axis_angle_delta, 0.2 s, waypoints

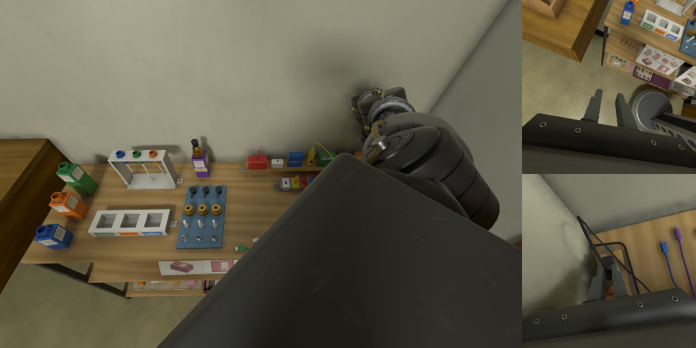R 172 -861 95, -37 -35 -86, -69 73 0, 12. L 454 538 355, 40 -31 -87, -60 -80 1, 25. Base. Head -48 53. Camera 99 -49 813, 40 -45 -80, -74 -67 0

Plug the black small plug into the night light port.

right position: 0.0 -0.1 -1.0; rotation: 0.80 -0.57 0.19 0.6; gripper: 0.0
left position: 0.0 -0.4 0.2; rotation: 1.00 0.05 -0.03 0.2
base: 0.0 0.0 0.0
head: 0.1 0.0
